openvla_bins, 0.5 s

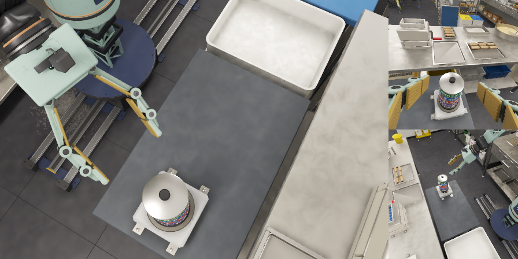R -130 41 634, 53 73 43, -71 66 -25, 120. Camera 983, 0 -35 -94

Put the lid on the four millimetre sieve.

123 122 123 128 128 128 174
